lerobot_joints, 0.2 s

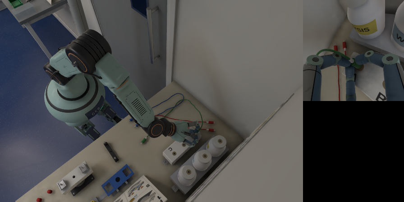R joints 2 34 106 107 32 15, 614 104 67, 59 48 -64, -18 -70 -69, 11, tips 0 -15 130, 15 4 132, -9 -3 130. Torso joints 269. Base. Camera 656 -251 922, -31 40 -86, 84 54 -5
{"j1.pos": 2.1, "j2.pos": 34.3, "j3.pos": 106.1, "j4.pos": 107.1, "j5.pos": 32.2, "j6.pos": 15.2, "grip.pos": 7, "thumb_x.pos": 0.0, "thumb_y.pos": -14.7, "thumb_z.pos": 130.3, "index_x.pos": 14.9, "index_y.pos": 3.9, "index_z.pos": 132.1, "middle_x.pos": -9.4, "middle_y.pos": -3.1, "middle_z.pos": 130.0, "t1.pos": 269.3, "forward.pos": 0.0, "left.pos": 0.0, "turn_left.pos": 0.0}

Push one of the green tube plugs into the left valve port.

{"j1.pos": 2.5, "j2.pos": 34.3, "j3.pos": 107.0, "j4.pos": 107.4, "j5.pos": 32.5, "j6.pos": 14.5, "grip.pos": 0, "thumb_x.pos": 0.0, "thumb_y.pos": -5.1, "thumb_z.pos": 126.0, "index_x.pos": -3.5, "index_y.pos": -1.9, "index_z.pos": 121.8, "middle_x.pos": 3.6, "middle_y.pos": -2.0, "middle_z.pos": 122.1, "t1.pos": 269.0, "forward.pos": 0.0, "left.pos": -0.1, "turn_left.pos": 0.0}
